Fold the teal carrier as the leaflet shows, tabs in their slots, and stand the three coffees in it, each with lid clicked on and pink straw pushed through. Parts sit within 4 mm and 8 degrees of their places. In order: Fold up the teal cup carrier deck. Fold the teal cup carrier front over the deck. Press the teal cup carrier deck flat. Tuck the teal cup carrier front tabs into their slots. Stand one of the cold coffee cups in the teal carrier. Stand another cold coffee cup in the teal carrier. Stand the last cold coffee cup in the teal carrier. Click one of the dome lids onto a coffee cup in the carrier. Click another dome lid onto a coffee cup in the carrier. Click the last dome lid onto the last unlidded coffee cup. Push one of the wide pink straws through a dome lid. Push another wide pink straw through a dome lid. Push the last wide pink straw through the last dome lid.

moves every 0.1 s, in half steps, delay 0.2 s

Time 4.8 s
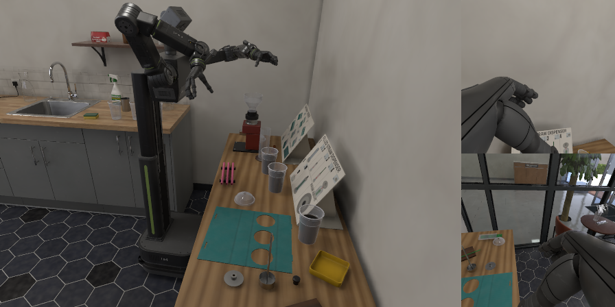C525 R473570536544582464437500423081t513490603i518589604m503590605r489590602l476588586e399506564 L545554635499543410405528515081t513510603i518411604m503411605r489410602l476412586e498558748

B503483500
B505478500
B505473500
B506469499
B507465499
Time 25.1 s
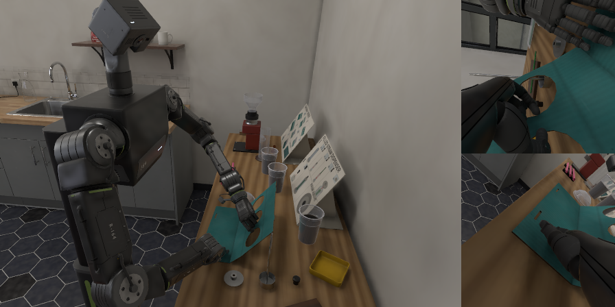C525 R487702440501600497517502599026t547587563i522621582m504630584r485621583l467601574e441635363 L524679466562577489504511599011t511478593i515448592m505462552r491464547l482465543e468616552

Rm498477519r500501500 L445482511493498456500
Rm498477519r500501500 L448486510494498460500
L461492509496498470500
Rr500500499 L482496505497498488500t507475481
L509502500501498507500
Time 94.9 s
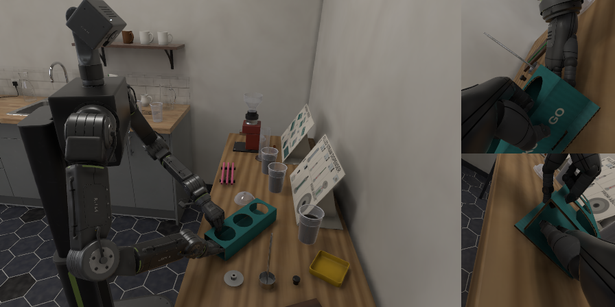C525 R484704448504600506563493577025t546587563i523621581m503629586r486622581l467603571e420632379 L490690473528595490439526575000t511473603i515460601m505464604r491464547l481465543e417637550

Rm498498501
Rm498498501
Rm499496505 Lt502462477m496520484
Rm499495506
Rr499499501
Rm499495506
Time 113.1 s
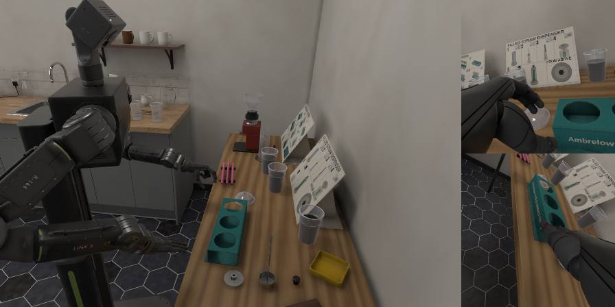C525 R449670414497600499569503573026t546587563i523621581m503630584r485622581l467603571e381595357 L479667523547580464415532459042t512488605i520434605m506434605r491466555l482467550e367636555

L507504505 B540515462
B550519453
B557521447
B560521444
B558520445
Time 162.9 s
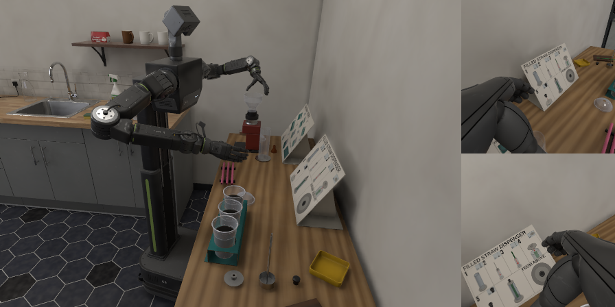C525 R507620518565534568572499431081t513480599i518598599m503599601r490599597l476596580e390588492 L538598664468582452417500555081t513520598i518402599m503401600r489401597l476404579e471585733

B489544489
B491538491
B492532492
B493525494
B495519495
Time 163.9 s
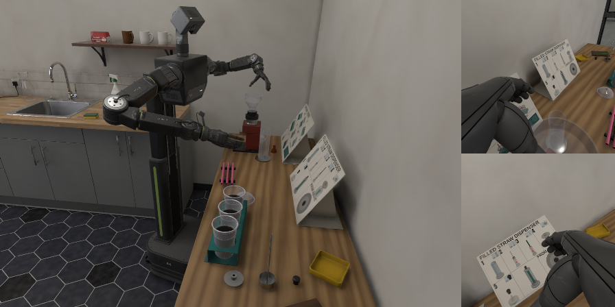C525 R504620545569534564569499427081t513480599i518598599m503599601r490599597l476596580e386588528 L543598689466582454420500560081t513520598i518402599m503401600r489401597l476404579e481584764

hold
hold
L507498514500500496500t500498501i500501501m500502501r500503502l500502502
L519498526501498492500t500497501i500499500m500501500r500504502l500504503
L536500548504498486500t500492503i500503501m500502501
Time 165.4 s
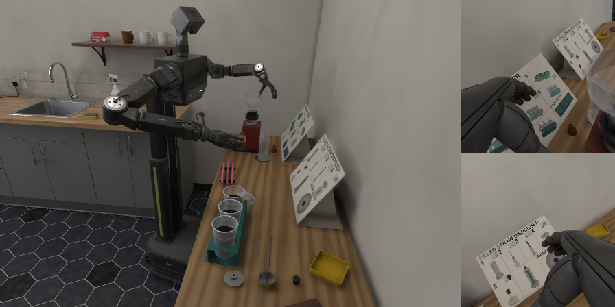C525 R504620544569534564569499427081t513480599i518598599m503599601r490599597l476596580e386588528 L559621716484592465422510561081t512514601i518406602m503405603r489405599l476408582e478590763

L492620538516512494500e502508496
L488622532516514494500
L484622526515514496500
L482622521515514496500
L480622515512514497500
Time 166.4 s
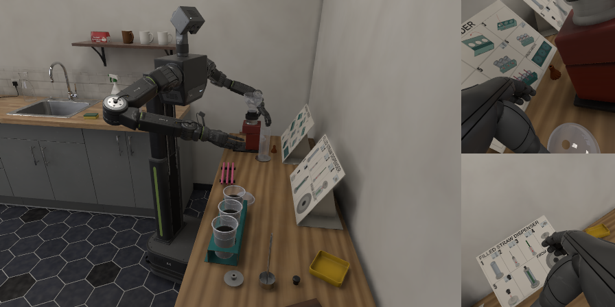C525 R504620544569534564569499427081t513480599i518598599m503599601r490599597l476596580e386588528 L555672728486598487435501576081t512515601i518406602m503405603r489405599l476408582e479601759

hold
hold
hold
hold
L497508501
L497518503
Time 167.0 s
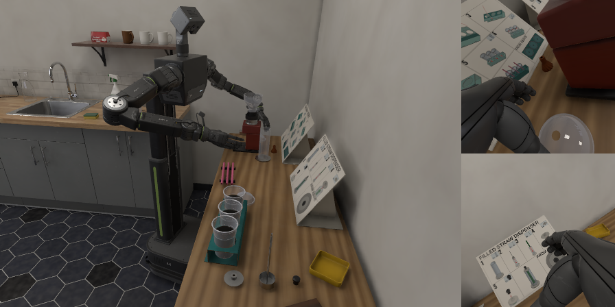C525 R504620544569534564569499427081t513480599i518598599m503599601r490599597l476596580e386588528 L554678728486598489437500578081t512515601i518406602m503405603r489405599l476408582e480605756

L496538505
L496552505
L496560505
L497560503
L497552501
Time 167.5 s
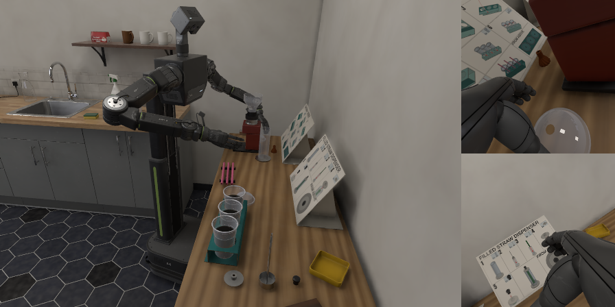C525 R504620544569534564569499427081t513480599i518598599m503599601r490599597l476596580e386588528 L554685729486598489437500578081t512515601i518406602m503405603r489405599l476408582e481609754

L497542501
L498530499
L498520499
hold
hold
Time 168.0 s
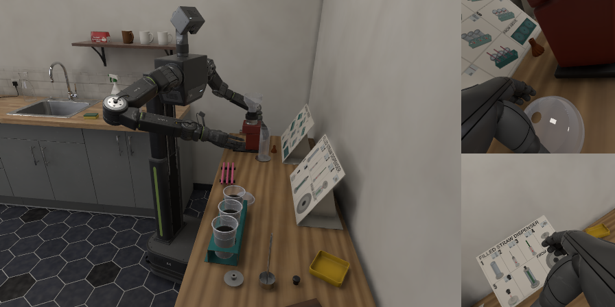C525 R504620544568534564569499427081t513480599i518598599m503599601r490599597l476596580e386588528 L553695729486598489437500578081t512515601i518406602m503405603r489405599l476408582e483616748

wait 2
Lt500495502i500507503m500505502r500505503l500505503
hold
Lt500495502m500505502r500505502l500504503
Li500503501m500504501r500506501l500502502
Li500502501m500504501
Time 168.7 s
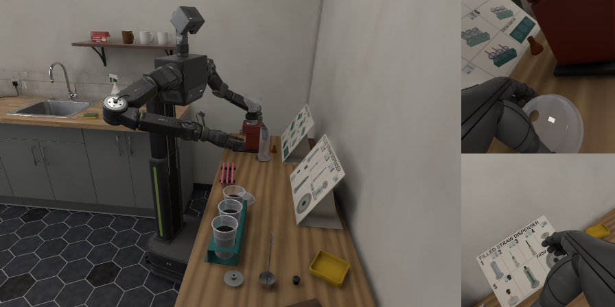C525 R504620544569534564569499427081t513480599i518598599m503599601r490599597l476596580e386588528 L553696729486598489437500578081t513512602i518412604m503410604r489409602l476412585e483617747

Lt500498501i500507501m500506500r500505500l500503502
L497500501m500505500r500505500l500503502
Lm500505500r500505500l500504502
Lt500502500i500498500m500506501r500505500l500504502
Lm500506500r500505500
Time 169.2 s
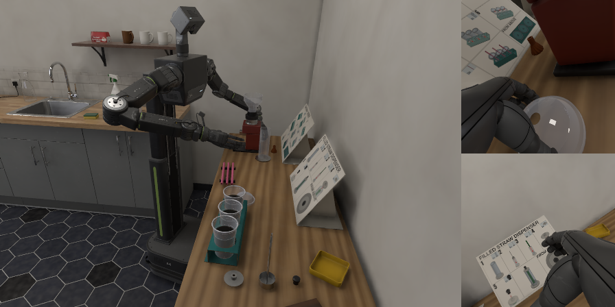C525 R504620544569534564569499427081t513480599i518598599m503599601r490599597l476596580e386588528 L553696729487599489437500578081t512510603i518418605m503416605r490418602l476416588e483617747

Lt500492502i500502500m500501500l500504502
Lt500487503i500506500m500501500
Lt500488503
Lm500504500r500502500
Lt499491502i500503501
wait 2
L500490500
L500478500
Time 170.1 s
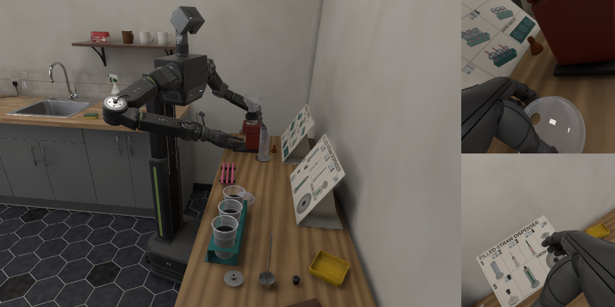C525 R504620544569534564569499427081t513480599i518598599m503599601r490599597l476596580e386588528 L553696729487599489437500578078t513509604i518419606m503417605r489422602l477421590e483617748

L501454498
L502430496
L510404493e493438545
L514386489e501426546
L520374485e505418544
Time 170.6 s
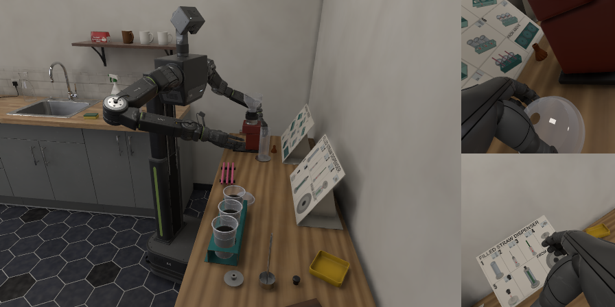C525 R504620544568534564569499427081t513480599i518598599m503599601r490599597l476596580e386588528 L554688729487599490437500578077t512507604i518419606m503417605r489422602l477421590e481613751

L521368481e508420536
L524366480e509424530
L523364482e514430524
L523364482e514440517
L523364482e512450512
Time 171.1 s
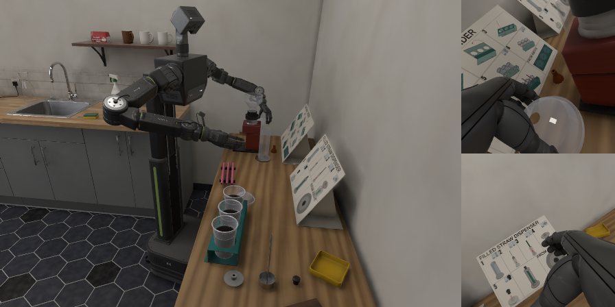C525 R504620544569534564569499427081t513480599i518598599m503599601r490599597l476596580e386588528 L559661726487599490437500578076t512507604i518419606m503417605r489423602l477421590e482597760

L523364482t500495502m500503501e515460506
L523364482e518462504
L523362482
L523364482
L523364482
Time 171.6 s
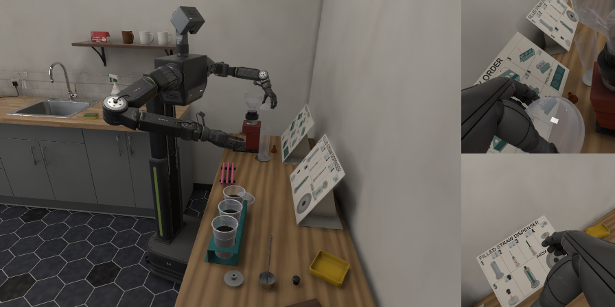C525 R504620544568534564569499427081t513480599i518598599m503599601r490599597l476596580e386588528 L564633722487599490437500578075t512506605i518419606m503418605r489423602l477421590e485586762

L523366482t500495501i499504500r500501500
L522378470
L523398453
L522430425
L523458399
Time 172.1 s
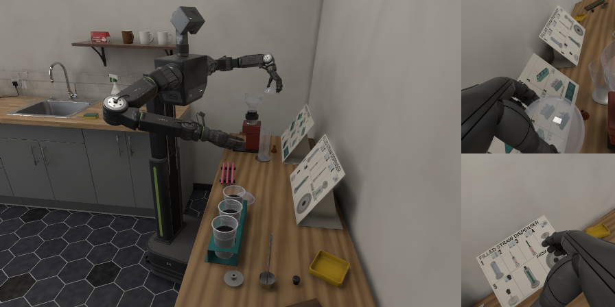C525 R504620544569534564569499427081t513480599i518598599m503599601r490599597l476596580e386588528 L569605717487599489437500578075t512506604i517420605m503418606r489424602l477421590e492576762

L523482379
L520494371
L508500377e549438458
L491500391
L458500421
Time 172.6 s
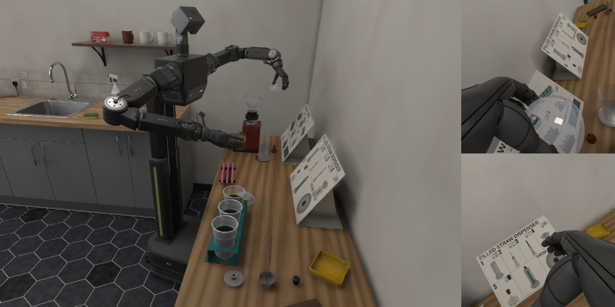C525 R504620544569534564569499427081t513480599i518598599m503599601r490599597l476596580e386588528 L575598695486599490437499578075t512506604i517420605m503418606r489424602l477421590e502558756

L434500451
L426500480
L434498495
L458500501
hold
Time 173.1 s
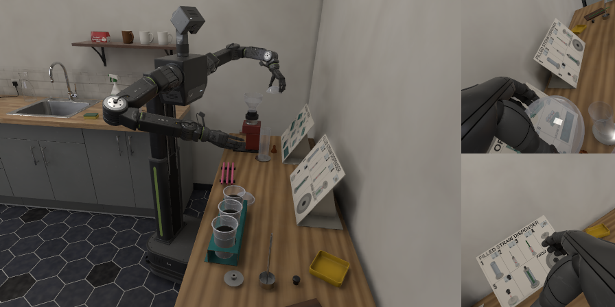C525 R504620544569534564569499427081t513480599i518598599m503599601r490599597l476596580e386588528 L566598681487599490437500578074t512506604i517420605m503418606r489424602l477421590e503555754

hold
hold
hold
hold
hold
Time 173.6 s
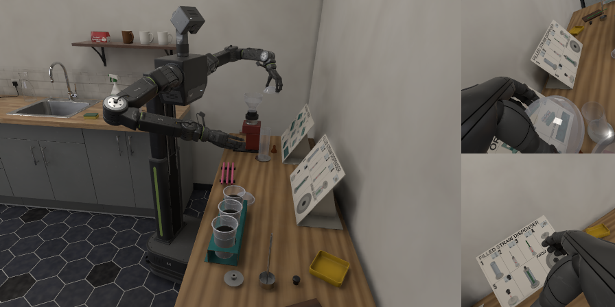C525 R504620544568534564569499427081t513480599i518598599m503599601r490599597l476596580e386588528 L562599681487599489437500578074t512506604i517420605m503418606r489424602l477421590e501559756

hold
L497498501
L497498501
hold
hold
hold
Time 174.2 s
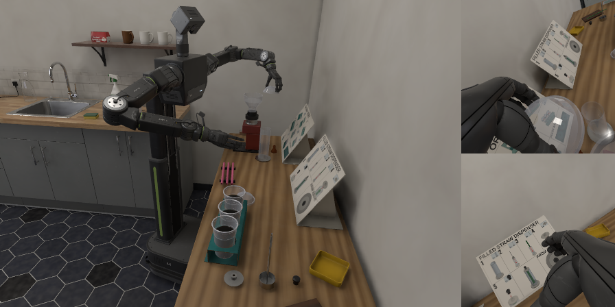C525 R504620544568534564569499427081t513480599i518598599m503599601r490599597l476596580e386588528 L562598681487599489437500578074t512506604i517420605m503418606r489424602l477421590e501559756

B500497500
B501493500
B501487500
B502481500
B502475500
B503470500
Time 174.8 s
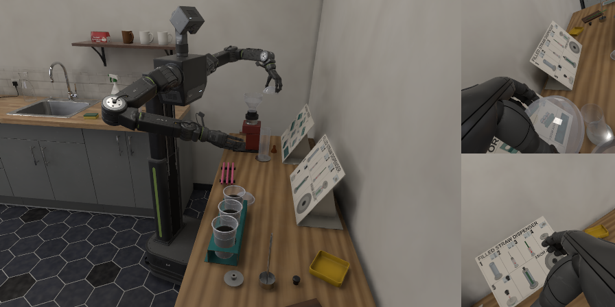C525 R504620541568534564569499427081t513480599i518598599m503599601r490599597l476596580e386588525 L561599679486598489437500578074t512506604i517420605m503418606r489424602l477421590e500559754

B503465500
B503460500
B504456500
B504451500
B505447500
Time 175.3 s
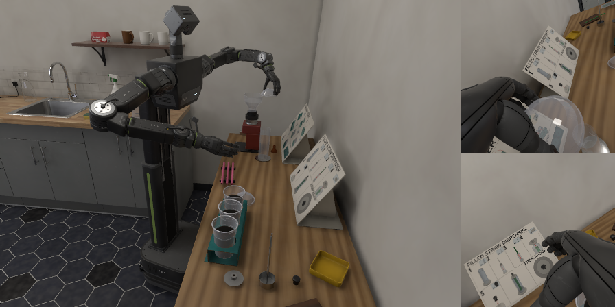C525 R498620524568534564569499427081t513480599i518598599m503599601r490599597l476596580e381588510 L556598662486598489437500578074t512506604i517420605m503418606r489424602l477421590e496559739

B505443500
B506440500
L496498498 B505437500
B506434500
B506431500
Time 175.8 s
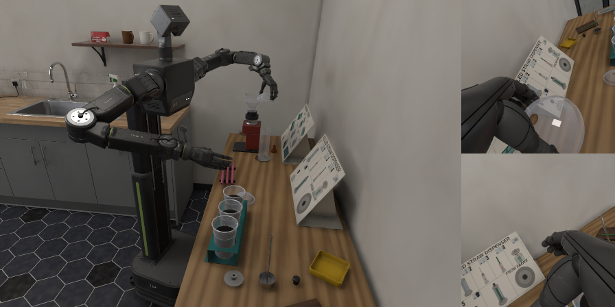C525 R490620497568534564569499427081t513480599i518598599m503599601r490599597l476596580e373588484 L548598634486598489437500578074t512506604i517420605m503418606r489424602l477421590e488559712

B506429500
B506428500
B507427500
B507427500
B506427500
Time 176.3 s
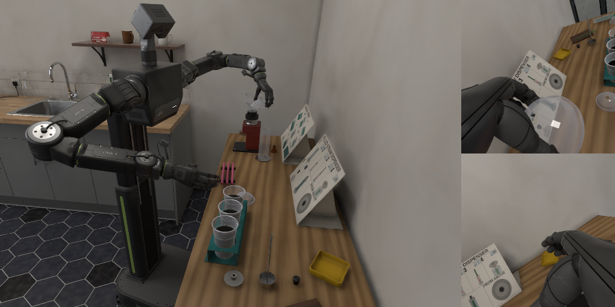C525 R480620462569534564569499427081t513480599i518598599m503599601r490599597l476596580e363588450 L538598600487599489437500578074t512506604i517420605m503418606r489424602l477421590e478559678

B506427500
B506427500
B506429500
B506431500
B506432500
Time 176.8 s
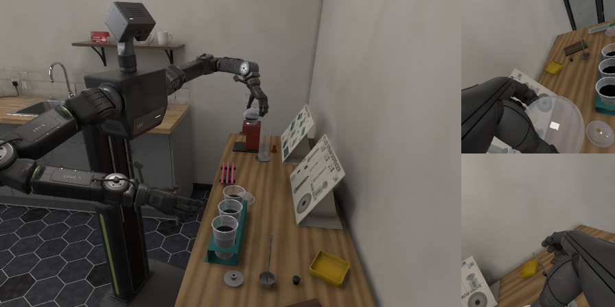C525 R469620427568534564569499427081t513480599i518598599m503599601r490599597l476596580e353588414 L527598564487599489437500578074t512506604i517420605m503418606r489424602l477421590e467559642

B506434500
B506438500
B505442500
B505445500
B504448500
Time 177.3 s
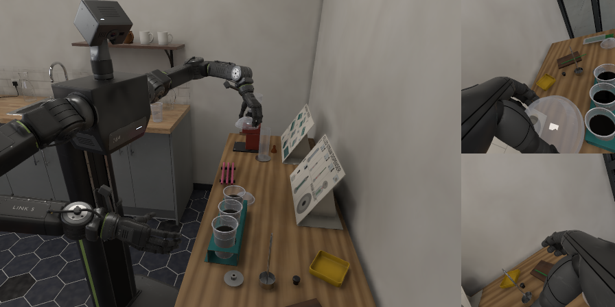C525 R460620394569534564569499427081t513480599i518598599m503599601r490599597l476596580e343588381 L517598531487599489437500578074t512506604i517420605m503418606r489424602l477421590e457559610

B504453500
B504458500
B504462500
B503467500
B502473500
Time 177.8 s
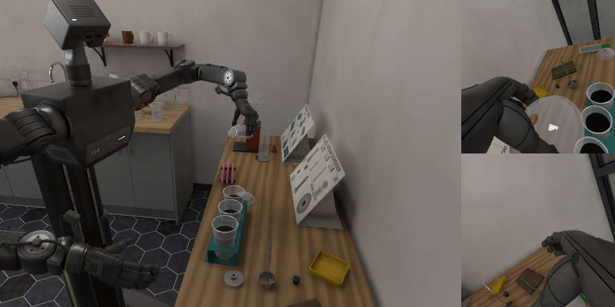C525 R453620370569534564569499427081t513480599i518598599m503599601r490599597l476596580e336588357 L510598507487599489437500578074t512506604i517420605m503418606r489424602l477421590e450559585

B502478500
B501483500
B501489500
hold
hold
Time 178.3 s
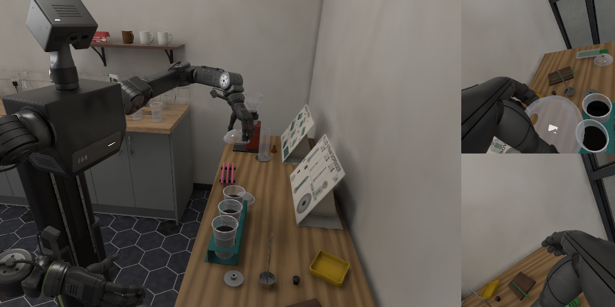C525 R449620359568534564569499427081t513480599i518598599m503599601r490599597l476596580e332588344 L507598496487599489437500578074t512506604i517420605m503418606r489424602l477421590e446559572

hold
hold
hold
hold
L486508498500496500500
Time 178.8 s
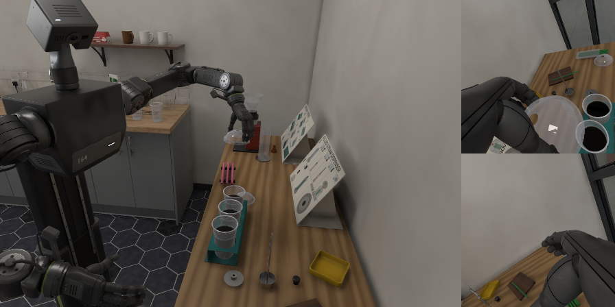C525 R450620359568534564569499427081t513480599i518598599m503599601r490599597l476596580e332588343 L507598496486598489437500578074t512506604i517420605m503418606r489424602l477421590e446559571

L472522503500490500500
L448546508500480500500
L428566510500472500500
L416582507500464500500
L419592501500460500500
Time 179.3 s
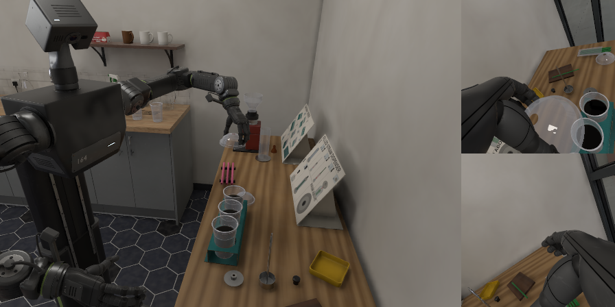C525 R450620358568534564569499427081t513480599i518598599m503599601r490599597l476596580e332588343 L502603496487599488432500573074t512506604i517420605m503419606r489424602l477421590e443564573

L434602491500458500500t500494501i501504501m500501500l500501500
L452608481500460500500e472534503
L472600475500466500500
L487584475500472500500
L499570478501476498500
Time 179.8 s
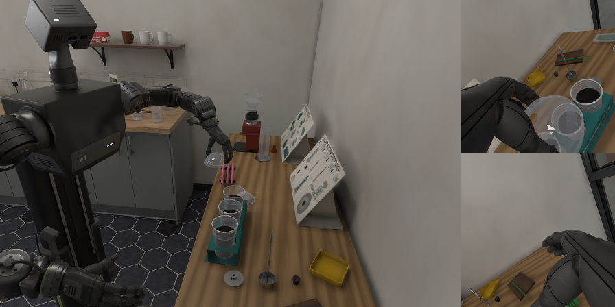C525 R449620359569534564569499427081t513480599i518598599m503599601r490599597l476596580e332588342 L488624495491599485414500550073t512505604i518420606m503419606r489424602l477423591e432585577

L507566484501476498500
L516564479501474498500
L523566468499476502500e633390406
L534568454497474501500e629446391
L547572448497470501500e623476375
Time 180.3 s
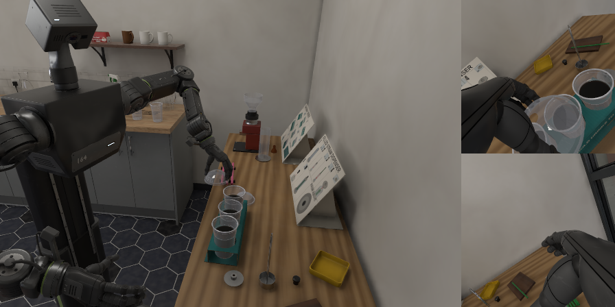C525 R449620359569534564569499427081t513480599i518598599m503599601r490599597l476596580e332588342 L490639491495599485406500533073t512505604i518420606m503419606r489424602l477423590e446565572

L552568451498468499500e614476360
L545556458498474499500e593474359
L534536473499480497500e563472381
Le532478431
hold
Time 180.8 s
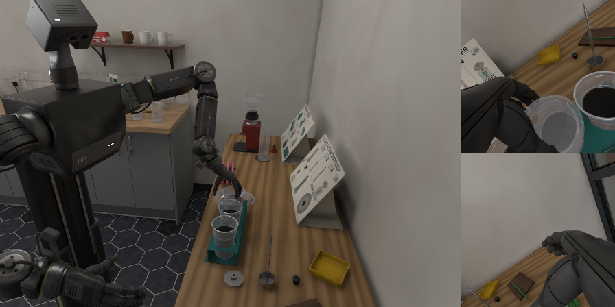C525 R450620358569534564569499427081t513480599i518598599m503599601r490599597l476596580e332587343 L499654481496599483401499514073t512505604i518420606m503419606r489424602l477423590e471556545

L501498503
hold
hold
hold
hold
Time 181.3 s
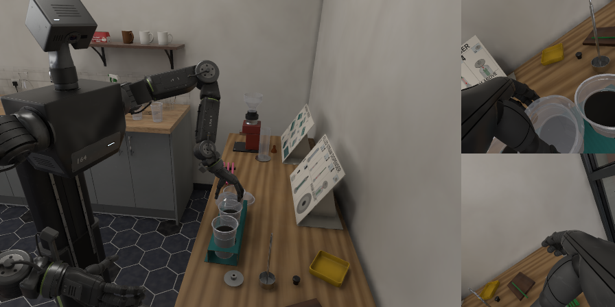C525 R449620359569534564569499427081t513480599i518598599m503599601r490599597l476596580e331588343 L500655480498599483401500511073t512505604i518420606m503419606r489424602l477423590e475553536

hold
L500498500t501494501i499505501
hold
hold
hold
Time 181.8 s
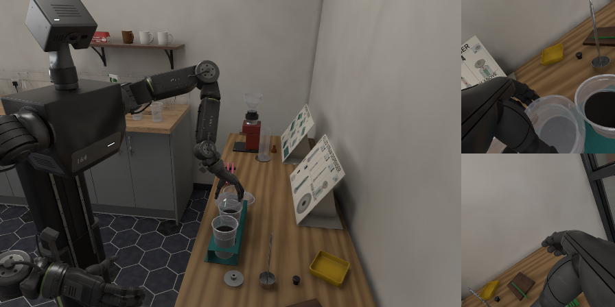C525 R449620358569534564569499427081t513480599i518598599m503599601r490599597l476596580e331588343 L501655480498599483401500511075t513507604i518419606m503419606r489424602l477423590e476553536

hold
L501498507
L506492522
L516484544500496500500
L521476571500494500500e466478553
L527470593500492500500e452474569
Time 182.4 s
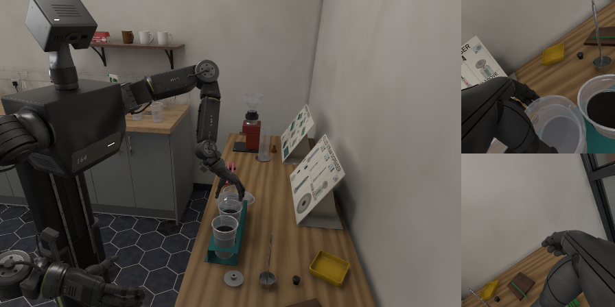C525 R449620358568534564569499427081t513480599i518598599m503599601r490599597l476596580e331588343 L501655481498599483401500511077t513508604i518419606m503418606r489424602l477423590e475553537

L524468609500490500500e439474580
L516470618500490500500e429480587
L501476621500488500500e418490591
L486484616501488498500t499492502e411508592
L475500596501486498500e406542594
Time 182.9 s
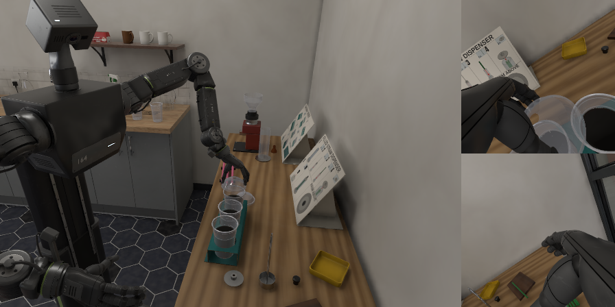C525 R449620359568534564569499427081t513480599i518598599m503599601r490599597l476596580e331588343 L506649502499598483400500505077t513508604i518419606m503418606r489424602l477423590e464548552

L474514559501486498500e407586592
L482522521502488501500e416630577
L491524485502490501500e431656553
L499522454501492503500e450672524
L499520423500498500500e472672494
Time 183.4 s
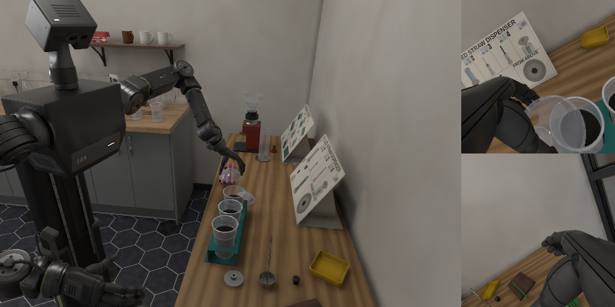C525 R449620359568534564569499427081t513480599i518598599m503599601r490599597l476596580e332588343 L503650516502598483400501495077t512508604i518419606m503418606r489424602l477423590e445559571

L498514396500506500500
L495506382500512500500
L492496379500518500500
L489488386500520500500e521606433
L486484398500522500500e519584436
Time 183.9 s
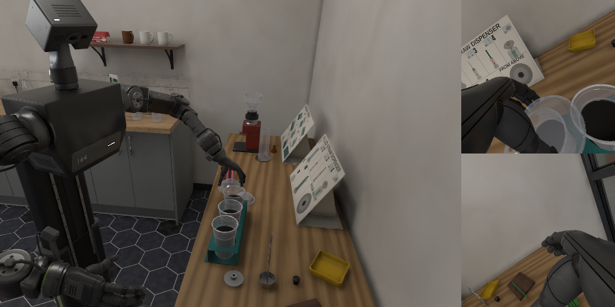C525 R449620359569534564569499427081t513480599i518598599m503599601r490599597l476596580e332587342 L503653499500599483400499497077t512508604i518419606m503418606r489424602l477423590e439594571

L487484420500520500500e516562448
L490486448498514499500
L494490473
hold
L498498499
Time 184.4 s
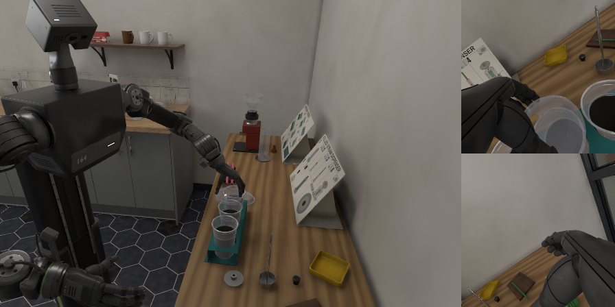C525 R449620358569534564569499427081t513480599i518598599m503599601r490599597l476596580e332588343 L501650480498599484401499510077t512508604i518419606m503418606r489424602l477423590e444611558

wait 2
L499504502t500490502i499507500r501501500
L501510503503500499500t500485502i499510500m500504500
L503520503505502498500t500482503i499511501r501502500
L505528504509502500500m501505500
L505536504509500500500
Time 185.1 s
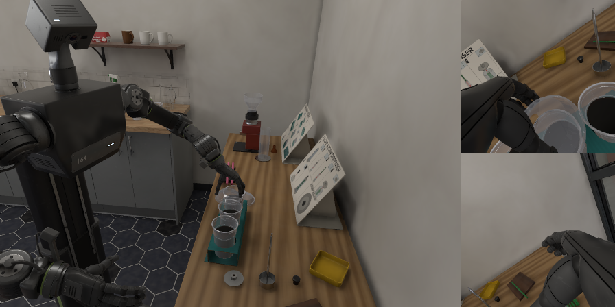C525 R449620358569534564569499427081t513480599i518598599m503599601r490599597l476596580e332588343 L501651479498599483401500511076t512508604i518419605m503419606r490424602l477423590e444612557

L507538505509498500500
L505538504510500498500
L504534506
L502528505505500498500
L498526504
